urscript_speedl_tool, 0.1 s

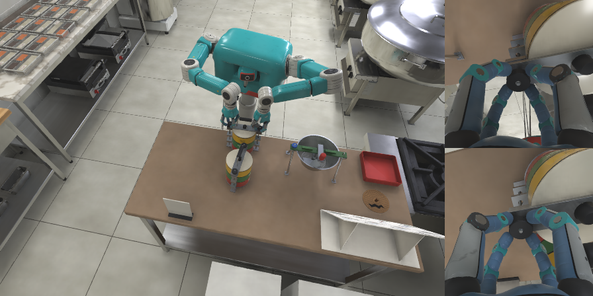R 42 1003 890, 0 100 0, 38 0 -93, 27, tips 0 -19 124, 21 0 124, 0 22 124, -20 0 123. L 199 1004 859, 0 100 -1, -93 -1 -37, 27, tips 0 20 124, 21 0 123, 0 -20 124, -19 0 124. Base. Camera 1201, 0 81 59, 100 0 0

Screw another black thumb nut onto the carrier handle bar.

speedl(in_tool([0.000, 0.000, 0.000, 0.03, -0.02, -1.97]), a=5) # right
rq_move(190) # right
set_thumb([0.000, 0.030, 0.002]) # right
set_index([-0.040, 0.000, 0.002]) # right
set_middle([0.000, -0.047, -0.003]) # right
set_ring([0.038, 0.000, 0.002]) # right
speedl(in_tool([0.001, -0.003, -0.003, -0.02, -0.01, -1.92]), a=5) # left
rq_move(189) # left
set_thumb([0.000, -0.036, -0.005]) # left
set_index([-0.037, 0.000, 0.000]) # left
set_middle([0.000, 0.036, -0.006]) # left
set_ring([0.036, 0.000, 0.000]) # left
set_base([0.000, 0.000, 0.00])
